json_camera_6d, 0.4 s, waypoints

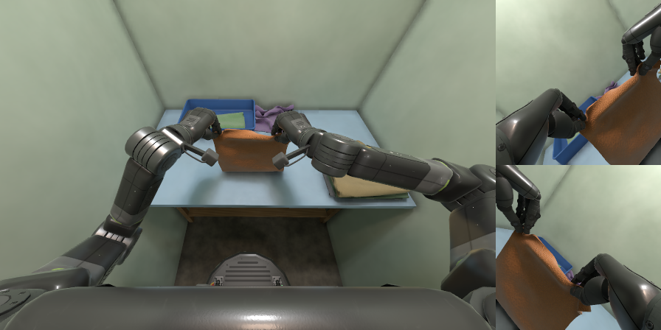R 90 -94 517, -17 12 98, -29 -95 6, 0, tips 16 38 125, 22 55 127, 1 51 126, -13 47 122, -28 49 109. L -98 -99 508, 18 12 98, -29 96 -6, 0, tips 14 -41 125, 23 -53 126, 4 -54 126, -13 -47 122, -28 -48 110. Base. Head 0 52. Camera 593, 0 -59 -80
{"right": {"position": [0.090, -0.094, 0.517], "rotation": [-0.940, 0.276, -0.199, -0.293, -0.954, 0.061], "gripper": 0.000, "thumb": [0.016, 0.038, 0.125], "index": [0.022, 0.055, 0.127], "middle": [0.001, 0.051, 0.126], "ring": [-0.013, 0.047, 0.122], "little": [-0.028, 0.049, 0.109]}, "left": {"position": [-0.098, -0.099, 0.508], "rotation": [0.941, 0.269, -0.206, -0.287, 0.956, -0.065], "gripper": 0.000, "thumb": [0.014, -0.041, 0.125], "index": [0.023, -0.053, 0.126], "middle": [0.004, -0.054, 0.126], "ring": [-0.013, -0.047, 0.122], "little": [-0.028, -0.048, 0.110]}, "base": [0.000, 0.000, 0.000], "head": [0.000, 0.906]}

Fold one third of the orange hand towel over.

{"right": {"position": [0.091, -0.034, 0.532], "rotation": [-0.941, 0.276, -0.197, -0.306, -0.942, 0.140], "gripper": 0.000, "thumb": [0.019, 0.074, 0.106], "index": [0.019, 0.030, 0.116], "middle": [0.005, 0.040, 0.120], "ring": [-0.013, 0.047, 0.121], "little": [-0.028, 0.049, 0.109]}, "left": {"position": [-0.097, -0.039, 0.523], "rotation": [0.953, 0.242, -0.181, -0.270, 0.951, -0.151], "gripper": 0.000, "thumb": [0.019, -0.075, 0.106], "index": [0.019, -0.031, 0.116], "middle": [0.004, -0.044, 0.121], "ring": [-0.013, -0.047, 0.122], "little": [-0.028, -0.048, 0.110]}, "base": [0.000, 0.000, 0.000], "head": [-0.001, 0.906]}
